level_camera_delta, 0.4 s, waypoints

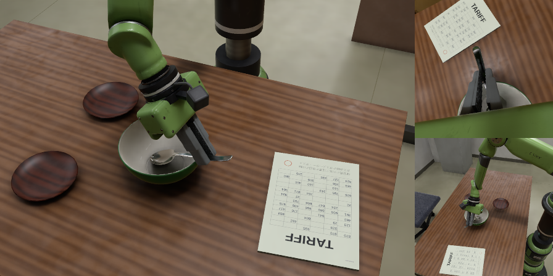R -12 546 483, 45 85 -28, -52 0 -86, 10. Camera 1296, -2 71 70, 100 3 0

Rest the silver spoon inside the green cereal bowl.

R500500500500500499526
